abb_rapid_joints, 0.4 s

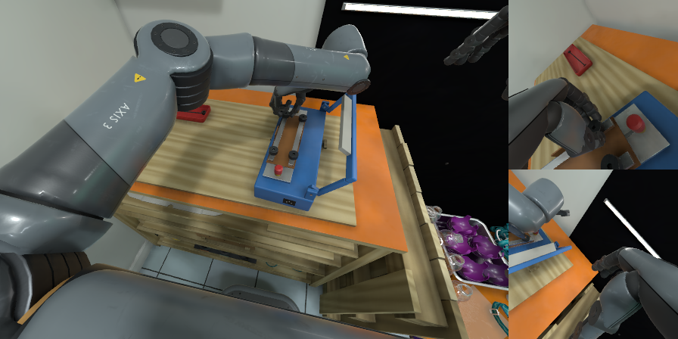R joints 46 92 -9 118 95 -85 28, 523 -304 320, 0 0 -100, 97 26 0, 96, tips 17 -13 122, 29 106 123, 6 107 125, -18 107 121. L joints 102 18 -94 64 89 -107 143, 638 14 112, 0 0 -100, -14 -99 0, 16, tips 17 -30 123, 25 -61 125, 6 -63 124, -13 -40 64. Torso joints 595. Base. Camera 124 14 482, 59 12 -80, 19 -98 0
T_ROB_R: MoveAbsJ [46.4,91.9,-9.4,117.6,95.4,-84.5,27.8], vmax, fine, tool0;
T_ROB_R: g_MoveTo 96.0;
T_ROB_R: Set_thumb [16.9,-12.8,121.9];
T_ROB_R: Set_index [29.1,106.0,123.5];
T_ROB_R: Set_middle [5.6,107.0,124.6];
T_ROB_R: Set_ring [-18.0,106.9,121.1];
T_ROB_L: MoveAbsJ [102.1,18.2,-93.5,64.3,88.6,-107.2,143.2], vmax, fine, tool0;
T_ROB_L: g_MoveTo 15.5;
T_ROB_L: Set_thumb [17.2,-30.0,123.3];
T_ROB_L: Set_index [24.8,-61.5,124.9];
T_ROB_L: Set_middle [5.6,-62.6,124.1];
T_ROB_L: Set_ring [-13.2,-40.3,64.0];
Set_torso [595.0];
Set_base [0.0,0.0,0.0];

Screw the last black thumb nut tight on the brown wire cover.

T_ROB_R: MoveAbsJ [46.5,91.8,-9.5,117.6,95.3,-84.6,27.9], vmax, fine, tool0;
T_ROB_R: Set_thumb [16.8,-12.7,121.9];
T_ROB_R: Set_index [29.1,105.9,123.5];
T_ROB_R: Set_ring [-18.0,106.8,121.1];
T_ROB_L: MoveAbsJ [103.1,30.0,-95.7,84.7,78.9,-94.2,127.3], vmax, fine, tool0;
T_ROB_L: g_MoveTo 0.5;
T_ROB_L: Set_thumb [19.1,-49.7,117.2];
T_ROB_L: Set_index [23.8,-50.9,121.3];
T_ROB_L: Set_middle [5.6,-55.0,120.8];
T_ROB_L: Set_ring [-13.2,-40.3,59.2];
